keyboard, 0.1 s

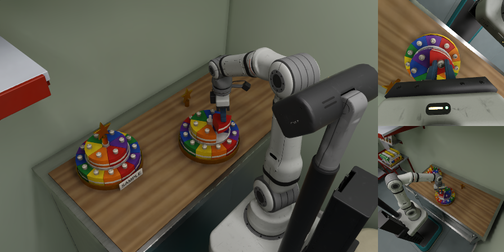R 133 852 972, 10 99 -1, -6 0 -100, 18. Base. Camera 1941, 0 68 73, 100 0 0

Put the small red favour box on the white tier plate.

> f5 x3
